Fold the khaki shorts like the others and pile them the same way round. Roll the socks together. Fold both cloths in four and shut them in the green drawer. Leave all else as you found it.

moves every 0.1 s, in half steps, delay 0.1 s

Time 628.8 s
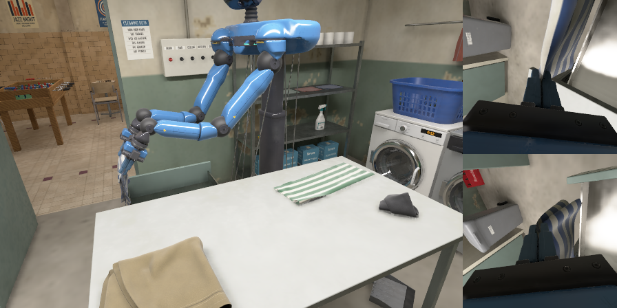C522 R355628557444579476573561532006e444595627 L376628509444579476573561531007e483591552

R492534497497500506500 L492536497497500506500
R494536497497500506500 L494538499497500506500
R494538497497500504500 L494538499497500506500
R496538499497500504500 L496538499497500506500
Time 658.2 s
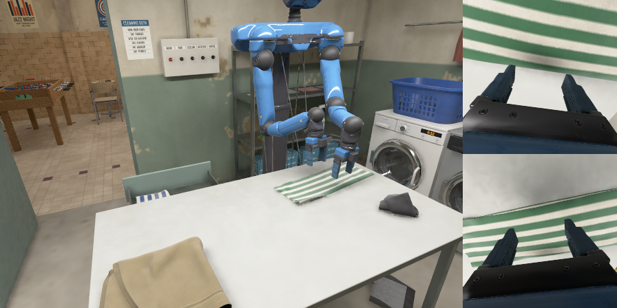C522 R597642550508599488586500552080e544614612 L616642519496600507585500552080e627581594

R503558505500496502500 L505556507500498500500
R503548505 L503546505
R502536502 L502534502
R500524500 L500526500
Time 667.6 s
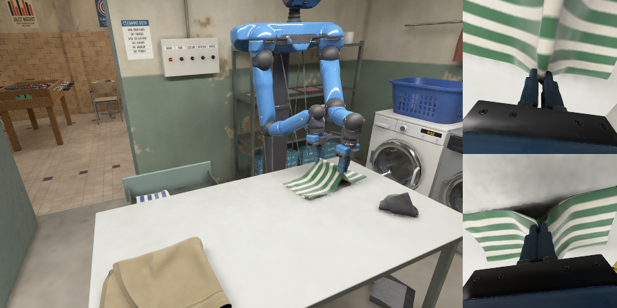C522 R598637551507599488585500553004e546613611 L617637520495600507584500554012e628583595

R498500500
hold
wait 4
R498496502 L500496500
R498486502e500488502 L500486500e500486500
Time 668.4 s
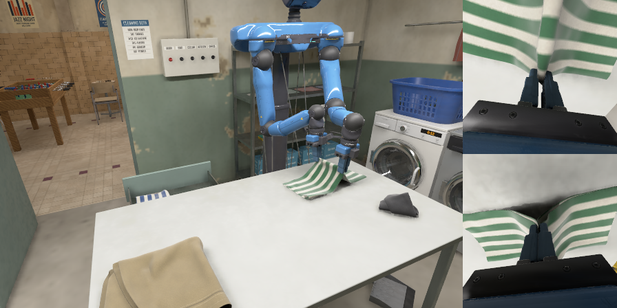C522 R598637551507599488585500553004e546613611 L617637520495600507584500554012e628583595

R500474500e500472502 L500472500e500472500
R500462500e500462500 L500460500e500462500
R500452502e502460498 L500452502e500460500
R500448502e503458496 L500450502e500458498
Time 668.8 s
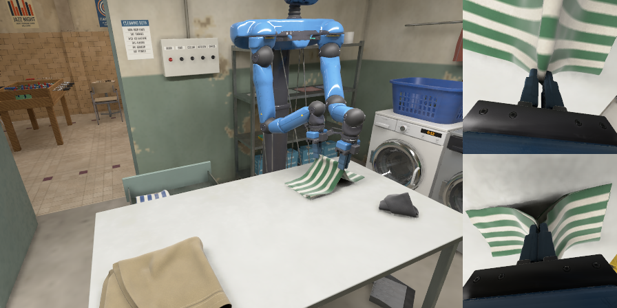C522 R598632551507599488585500553004e546608611 L617631520495600507584500554012e628578595

R500454500e500458498 L500456500e500458498
R500460500e500460500 L500460498e500458498
R500462500e500460502 L502462500e502460500
R500458502e500460500 L502458500e502460500
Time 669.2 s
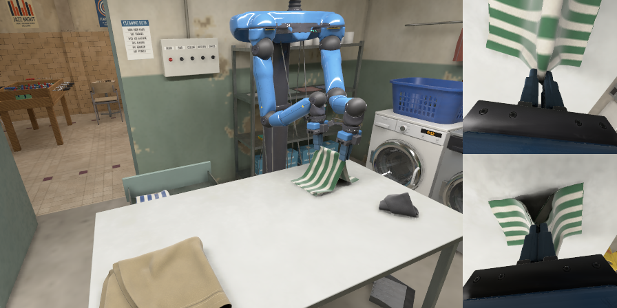C522 R598621551507599488585500553004e546599611 L617621520495600507584500554012e628568595

R500460502e500460500 L500458500e500460500
R500460502e500460500 L500460500e500460500
R500462502e498460502 L500462500e500460500
R500462500e498460502 L500462500e500460500
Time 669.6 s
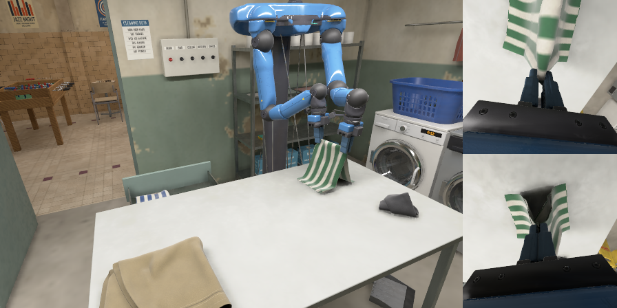C522 R598612551507599488585500553004e546590611 L617612520495600507584500554012e628559595

R500464500e498460502 L500464500e500460500
R500470500e495460503 L500472500e500460500
R500484502e495476503 L500484500e500476500
hold
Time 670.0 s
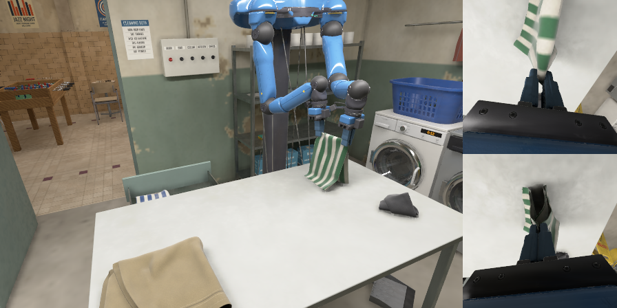C522 R598604551507599488585500553004e546581611 L617604520495600507584500554012e628550595

hold
hold
hold
hold
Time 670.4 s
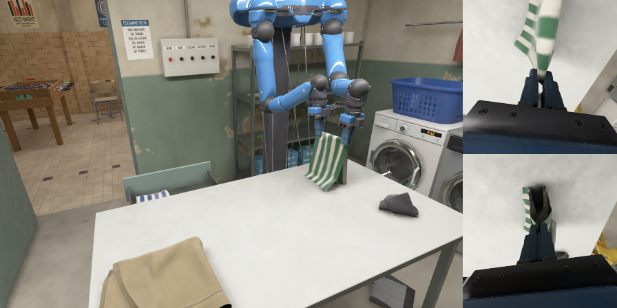C522 R598604551507599488585500553004e545580612 L617604520495600507584500554012e628550595

hold
hold
hold
hold
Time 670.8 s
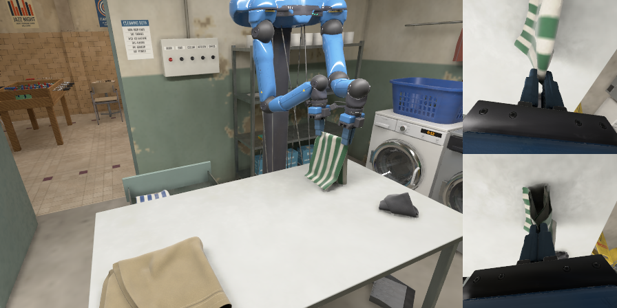C522 R598604551507599488585500553004e545580612 L617604520495600507584500554012e628550595

hold
hold
hold
hold
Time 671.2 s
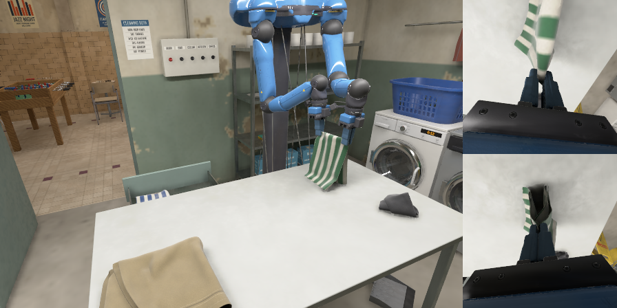C522 R598604551507599488585500553004e545580612 L617604520495600507584500554012e628550595

hold
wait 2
R503490492496500497500 L505484493496502499500
R507480485493498495500 L511468486492502497500
R507476483491498496500 L513464486491498496500
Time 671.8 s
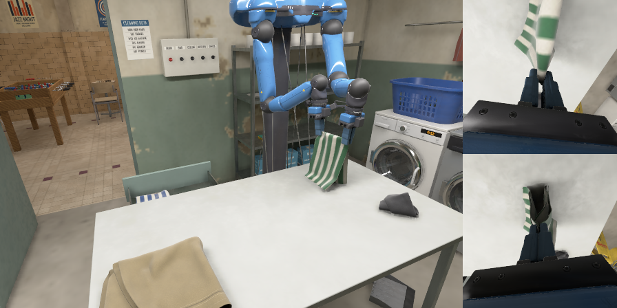C522 R598603550508599487585500553004e546580611 L617602519496600506585500553012e628550595

R507478485490496498500 L512468488490496498500
R506482489490494498500 L511474494492496499500
R505484493492494501500 L511478498494494501500
R503486496495492503500 L514482502493492503500
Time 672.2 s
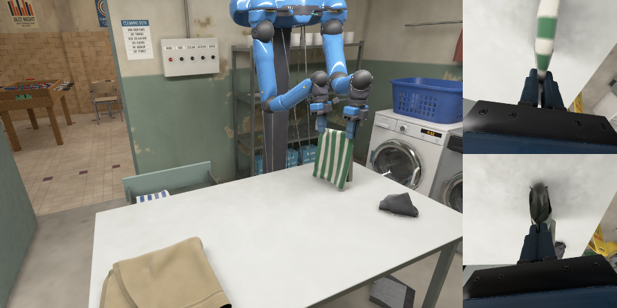C522 R600599547511597480583502556004e547580610 L620595517498600499584503555012e629550596

R504486499495490505500 L517484505495490505500
R506486499493486507500 L521486510495484507500
R508488499492482509500 L526488513492480509500
R508490499492478511500 L529490517490480508500
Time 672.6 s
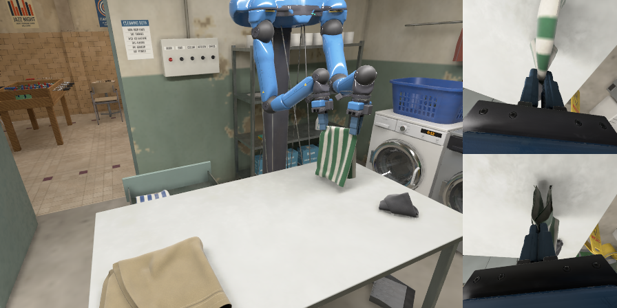C522 R601596546509597477578508562004e548580609 L623592518494600494578508562012e632554599

R510492500490478510500 L531492520490478508500
R510492500490478508500 L531494520492478509500
R509494497491476506500 L529494521492478509500
R508496499491476506500 L528496523491478506500
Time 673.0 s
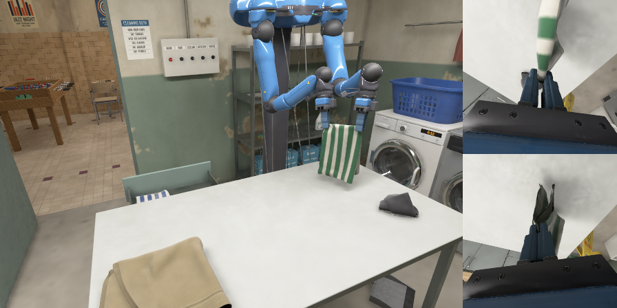C522 R603594545506596471566518573004e550579609 L630590522489598486566518573012e636560605

R508498503490478508500 L526498525491478506500
R509496508490478508500 L525500531493476507500
R508496512493476507500 L524500537493476507500
R508496514493476507500 L521500540492478509500
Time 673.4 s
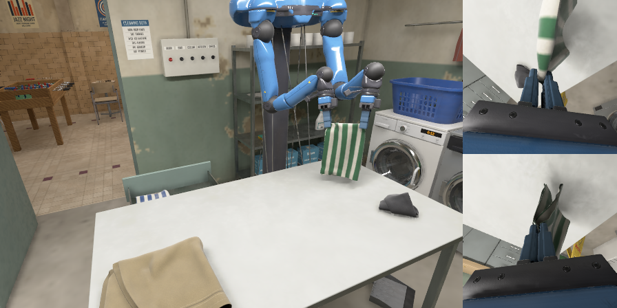C522 R605593546506594466550527582004e549580611 L636590528487596477551527582012e639566614

R507496516493476507500 L521500542492476509500
R507496518493476507500 L521502544493476507500
R505496517491476506500 L518502546493476505500
R505498517491478506500 L514502547493476505500
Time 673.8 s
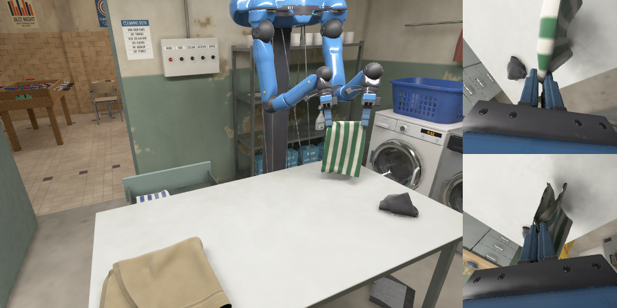C522 R607592549508592462533534588004e548580613 L641590537486594468533535588012e640573626

R507498518493478505500 L512502545493478505500
R507498516495476503500 L513502543493478503500
R507498516495476503500 L512500545495478503500
R507498518493478503500 L510500546495478503500
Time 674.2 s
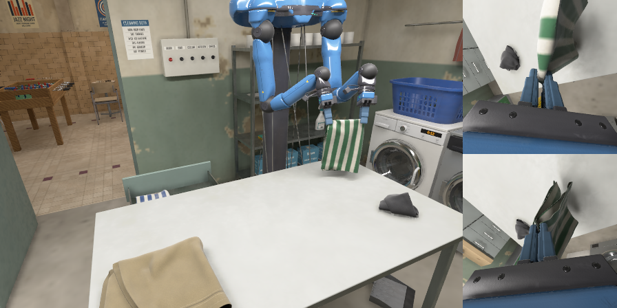C522 R608592553512590459515540591004e545581616 L644590547489591461516541590012e640577638

R505498517493478503500 L508502546496478501500
R505498519494478501500 L508502546494478501500
R506498521496478501500 L506502548494478501500
R506498521496478501500 L503502549496478501500
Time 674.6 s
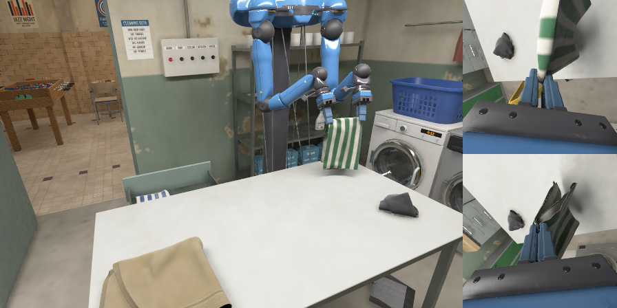C522 R610592557518588457499544590004e541581618 L646591558495589456499544590012e638580651

R506498521494478501500 L503502549496478501500
R506500523494478501500 L501502549496478501500
R504500523496478501500 L501502549496478499500
R504500523498478502500 L499502551496478499500
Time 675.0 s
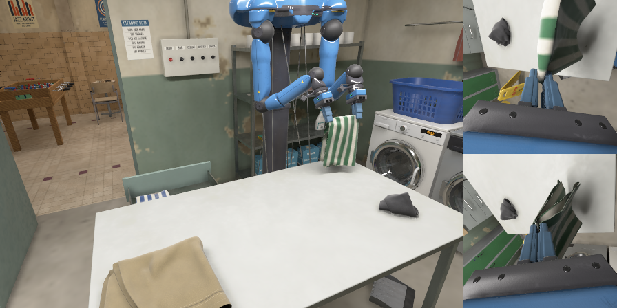C522 R611592562524587457483548586004e537581621 L647591569502588452483548586012e636581664

R506500525498478500500 L497500552496478501500
R505498527496478499500 L497502552498478502500
R504500525498480502500 L496502548500480500500
R501500514500488500500 L497502530500488500500
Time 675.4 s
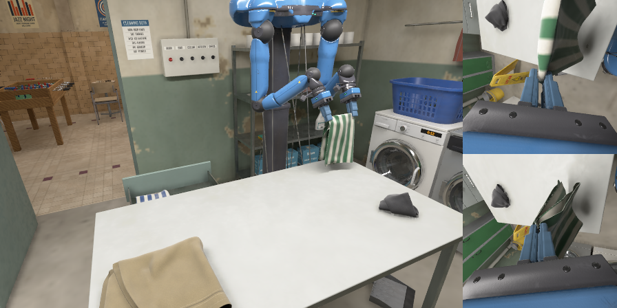C522 R613592567531586459469550581004e533581623 L646591580510586450468550581012e634580679

R501500504
L500500500500500500500
R500500498 L500500498
hold
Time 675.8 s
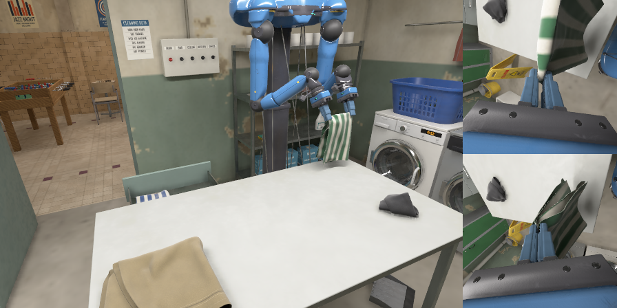C522 R613592569533586461464550579004e532581624 L646592584512586451464550579012e635579683

hold
hold
hold
hold
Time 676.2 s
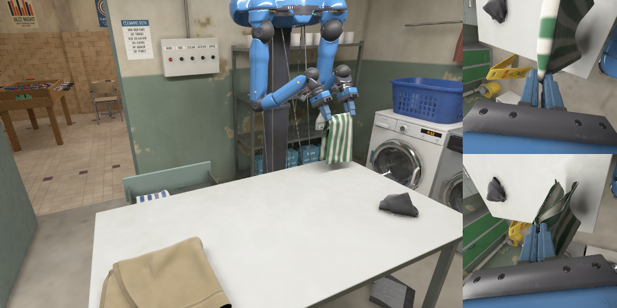C522 R613592569533586461464550579004e532581624 L646592584512586451464550579012e635579683

hold
hold
hold
hold
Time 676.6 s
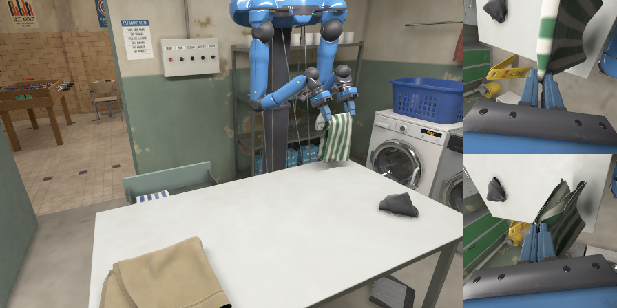C522 R613592569533586461464550579004e532581624 L646592584512586451464550579012e635579683

hold
hold
hold
hold
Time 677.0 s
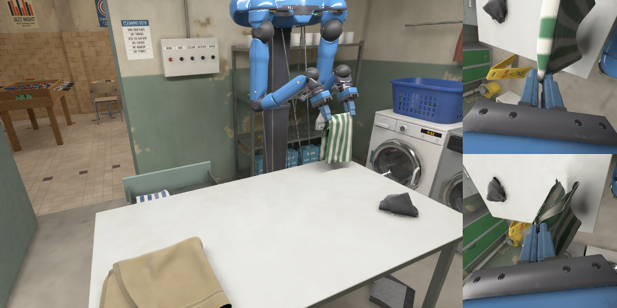C522 R613592569533586461464550579004e532581624 L646592584512586451464550579012e635579683

hold
hold
hold
hold
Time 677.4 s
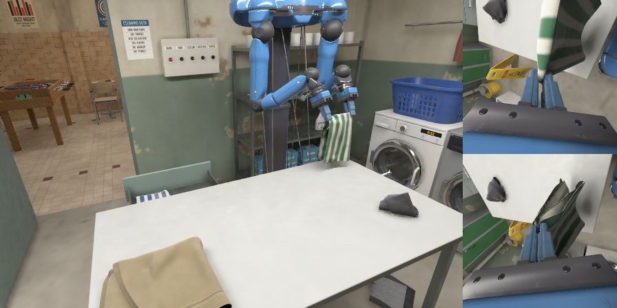C522 R613592569533586461464550579004e532581624 L646592584512586451464550579012e635579683

hold
hold
hold
hold
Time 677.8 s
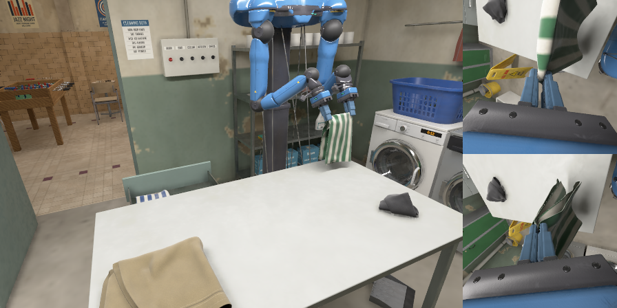C522 R613592569533586461464550579004e532581624 L646592584512586451464550579012e635579683

hold
hold
hold
hold
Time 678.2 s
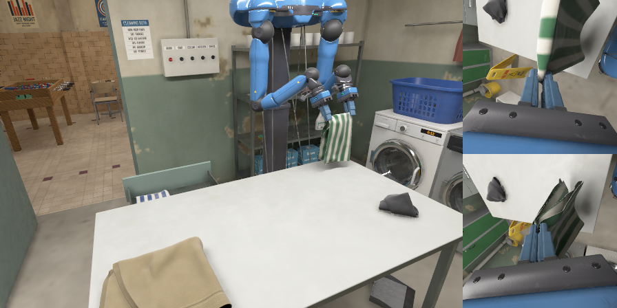C522 R613592569533586461464550579004e532581624 L646592584512586451464550579012e635579683

hold
hold
hold
hold
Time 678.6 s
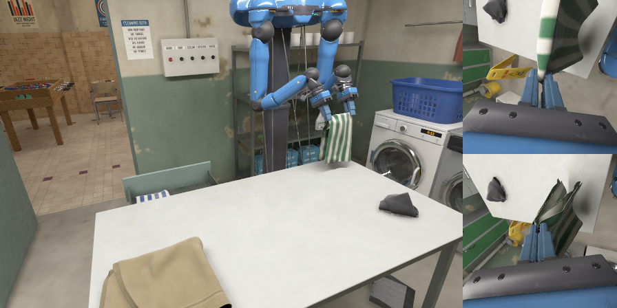C522 R613592569533586461464550579004e532581624 L646592584512586451464550579012e635579683

B500498500
B500492499
B501481497
B501469495
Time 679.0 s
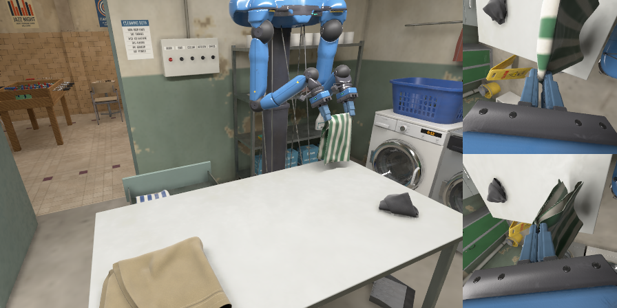C522 R611592568533586461464550579004e531581623 L644592583512586451464550579012e633579682

B501460494
B501454493
B502451492
B501453492
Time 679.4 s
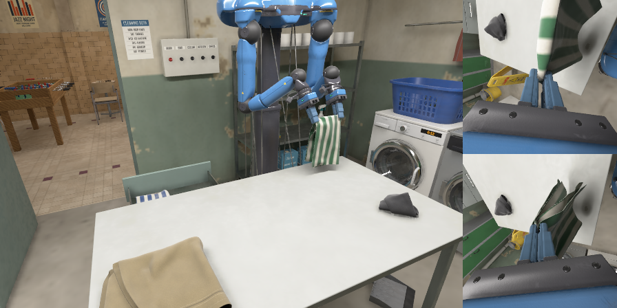C522 R592592560532586460466550580004e515581617 L625592574511586451466550580012e619579675

B501459493
R508498503498498502500 B501467495
B501477497
B500489498
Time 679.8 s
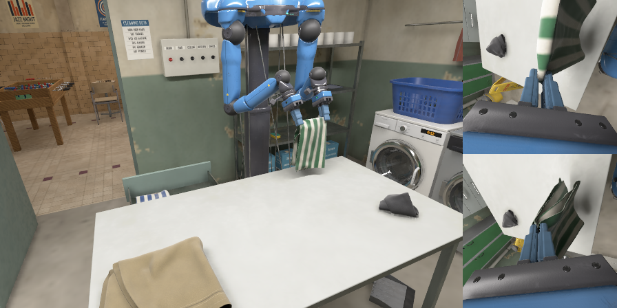C522 R573592552532586460467550580004e497581611 L607592566511586451468550580012e602579666

B500497497
B501500493
B502500486
B503500478
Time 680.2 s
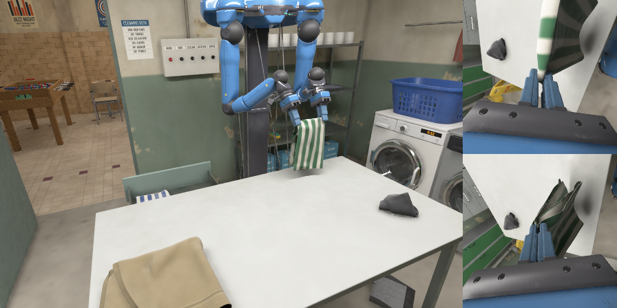C522 R572591551531586459468550580004e494581610 L605592564509586450469550581012e599579664

B504500472
B504499466
B505499459
R500500502 B506500453
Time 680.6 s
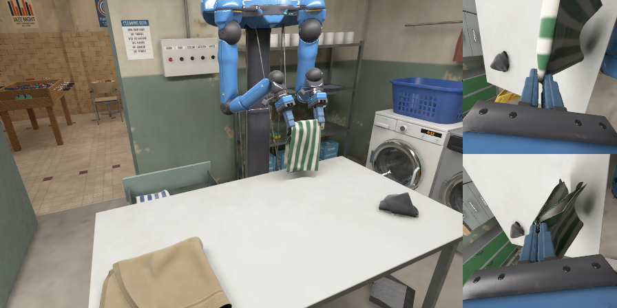C522 R562592547527586456476550583004e491581613 L597592556505586450477550583012e601579657

B507500448
B507499443
B508499438
B508499434
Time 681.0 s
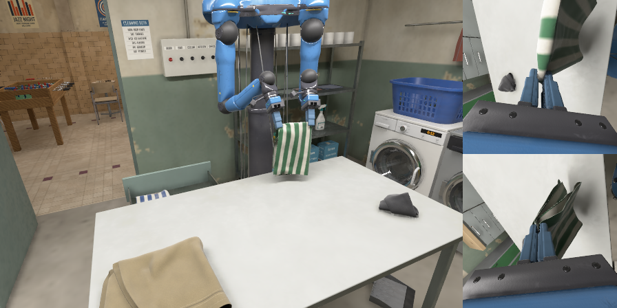C522 R547592542519586452490550586004e487581619 L583592546496586449491550586012e603579645

B509499430
B509499426
B509499424
B509499422
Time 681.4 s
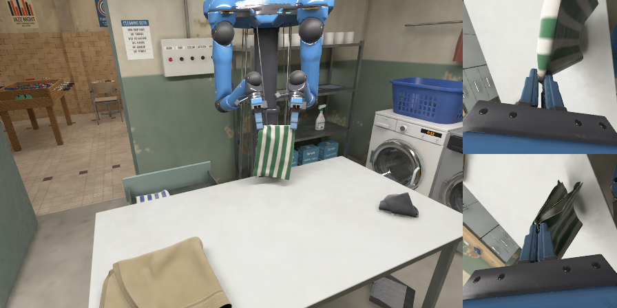C522 R524592539508586449510550586004e484581627 L560592535485586452511550586012e602579628

B510499420
B511499418
B511499418
B510499418
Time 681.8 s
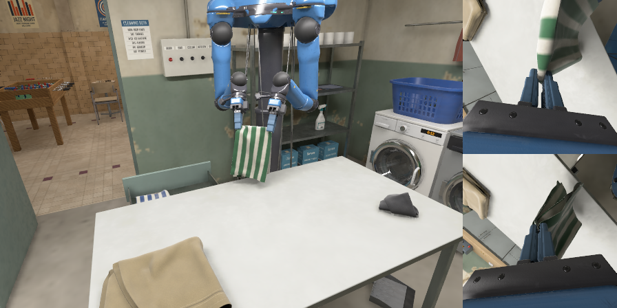C522 R500592543495586449531550581004e482581638 L533592530473586457532550580012e597579609

B510499419
R500498502500502500500 B510499420
B510499421
B509499424
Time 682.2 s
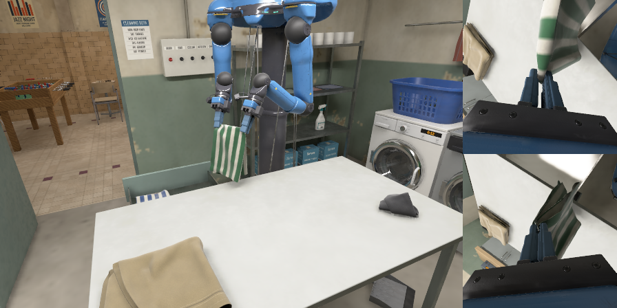C522 R476592552482586452550550570004e483581648 L505592531464586465551550570012e587579592

B509499427
B509499430
B508499434
B507499439
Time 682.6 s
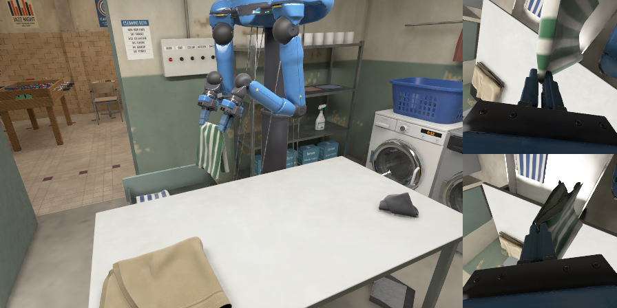C522 R458592565472586457565550557004e486581658 L482592538457586474565550557012e575579579

B507499444
B507500449
B506500454
B505499460
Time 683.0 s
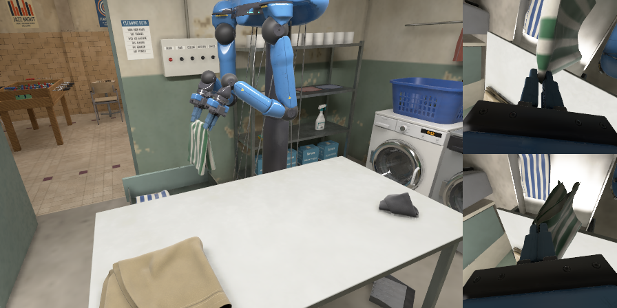C522 R446592578465586462574550545004e490581664 L465592547453586482574550545012e563579571

B504499467
B503500473
B502500479
B502500486
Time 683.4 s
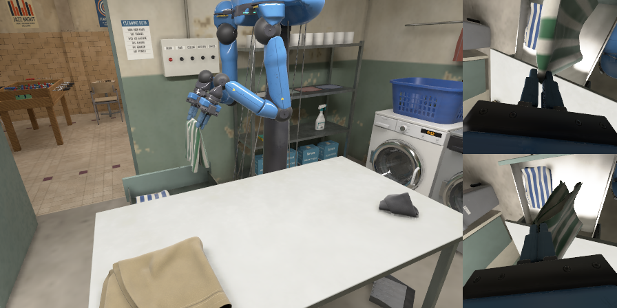C522 R440592586461586466578550538004e493581668 L456592553451586486578550537012e556579567

B501500494
hold
hold
hold
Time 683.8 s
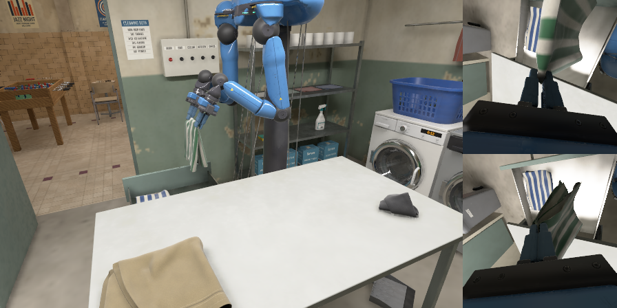C522 R440592587461586467579550537004e494581669 L455592554451586487579550536012e554579566

hold
hold
hold
hold
hold
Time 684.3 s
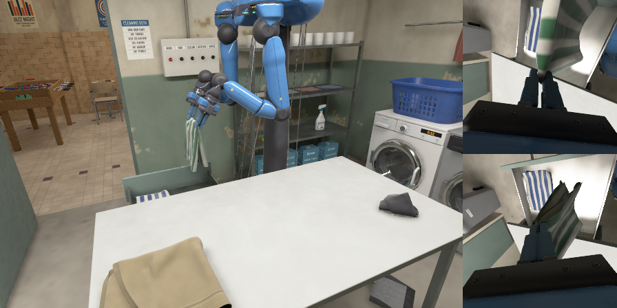C522 R440592587461586467578550537004e494581669 L455592554451586487579550536012e554579566

hold
R500502500 L500502500
R500510500e500510500 L500510500e500510500
R500524500e500526500 L500524500e500526500
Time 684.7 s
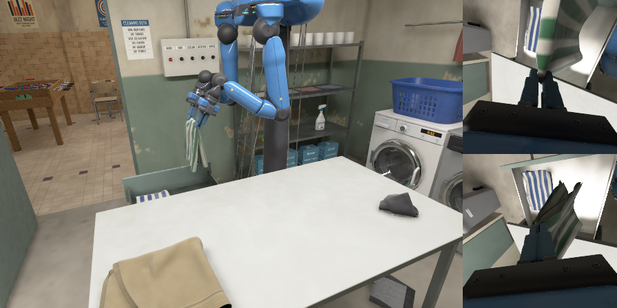C522 R440592587461586467578550537004e494581669 L455592554451586487579550536012e554579566

R500536500e500538500 L500536500e500538500
R500546500e501540504 L500546500e504540501
R500548500e503540505 L500548500e506538501
R500542502e502540502 L500542500e504538501
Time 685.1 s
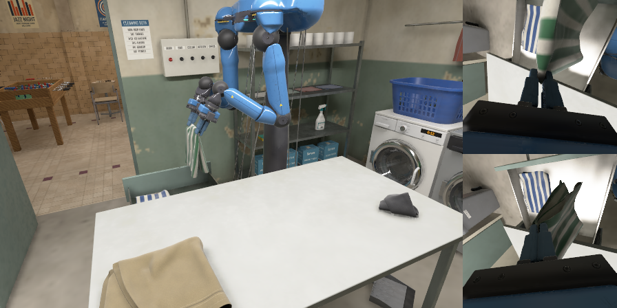C522 R440601587461586467578550537004e494588669 L455601554451586487579550536012e554586566

R502538502e500540500 L500538500e500540500
R502540500e500540500 L500540500e500540500
R500540500e500540500 L500540500e500540500
R498538500e500540498 L500538500e500540500
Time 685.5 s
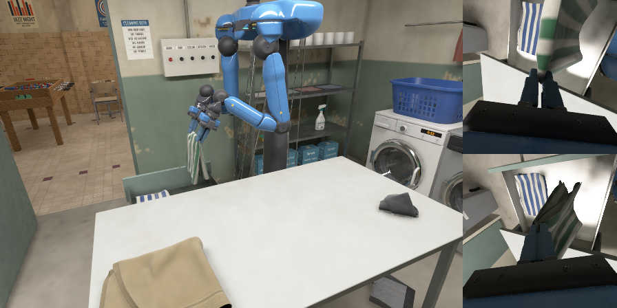C522 R440611587461586467578550537004e494597670 L455611554451586487579550536012e555595566

R500538500e500540500 L500538500e500540500
R500536500e500540498 L500536500e500540500
R500536500e500540500 L502536500e500540500
R500534500e498540498 L502534500e498540500
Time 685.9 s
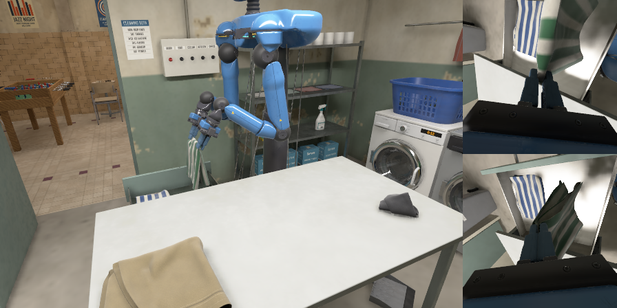C522 R440619587461586467578550537004e494606670 L455619554451586487579550536012e555604566

R500526500e497540493 L500526500e492542501
R500514500e497524495 L500514500e492526501
L500504500
hold
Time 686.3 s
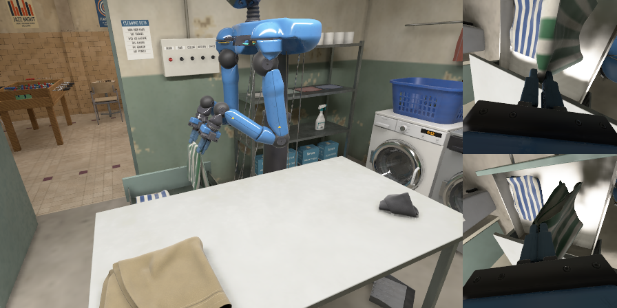C522 R440624587461586467578550537004e494614668 L455624554451586487579550536012e554612566

R502500502
hold
R500500500
hold
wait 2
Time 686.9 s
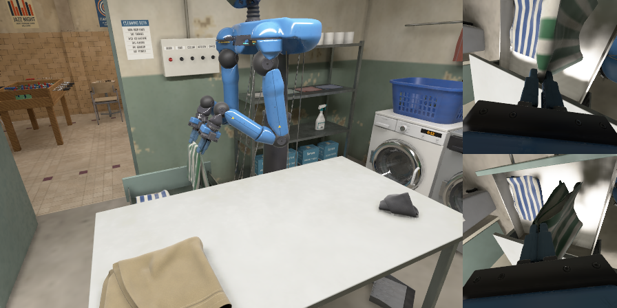C522 R440624587461586467578550537004e494614669 L455624555451586487579550536012e554612566

hold
R513518506503502494500 L511518504503500494500
R525534510504502487500 L523534508506502487500
R530534513505502485500 L528534511507502485500
R532526514507502485500 L530526513507502485500
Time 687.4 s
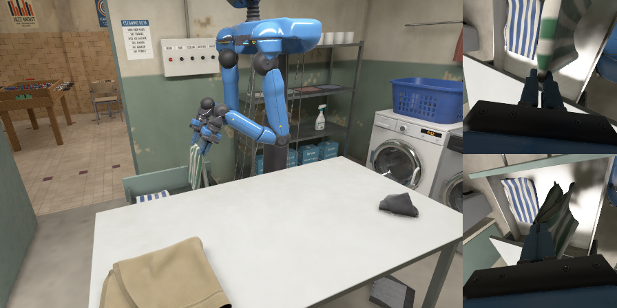C522 R442628588465588469581546537004e495614670 L457628555455589490581545537012e555611567

R538520517507502485500 L536520517507502485500
R542514518507502485500 L540514517507502485500
R544508518507500485500 L542508518507500485500
R540506517507500485500 L540506517504500487500
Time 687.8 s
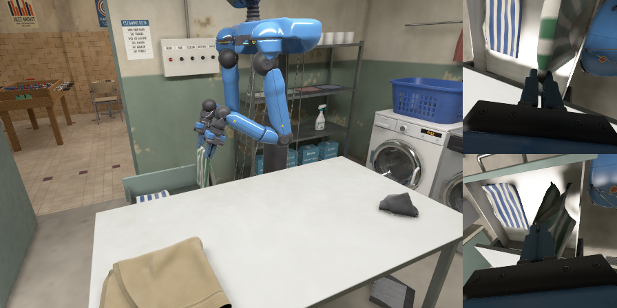C522 R450633592474593474586535537004e496613673 L465633559465594495586534538012e558611567

R532504516504500489500 L532504514504502489500
R526502513504500491500 L527502511504500491500
R523500510503500492500 L523500508503500492500
R521500508503500492500 L519500507503500492500
